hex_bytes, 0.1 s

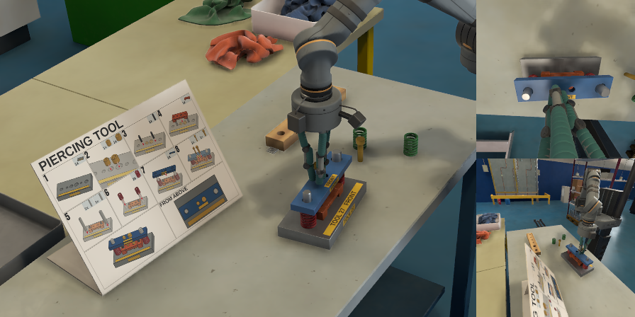R 94 965 1374, -1 100 0, -25 0 97, 12. Base. Camera 1081, -4 55 83, 100 8 0

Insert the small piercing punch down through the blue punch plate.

8018017A67FF809800FFA800800800
